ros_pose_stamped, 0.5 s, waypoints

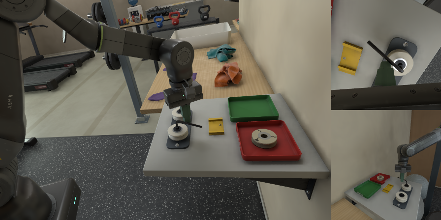R 600 120 78, -1 1 -100, -99 -11 0, 0. Camera 495 -420 467, 7 85 -52, 96 -19 -19
pose: {position: {x: 0.6005, y: 0.1205, z: 0.0776}, orientation: {x: -0.745, y: 0.667, z: 0.004, w: 0.001}}
gripper: {position: 0.0000}

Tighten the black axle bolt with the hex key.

pose: {position: {x: 0.5273, y: 0.1281, z: 0.0778}, orientation: {x: -0.828, y: 0.561, z: 0.000, w: 0.000}}
gripper: {position: 0.0002}
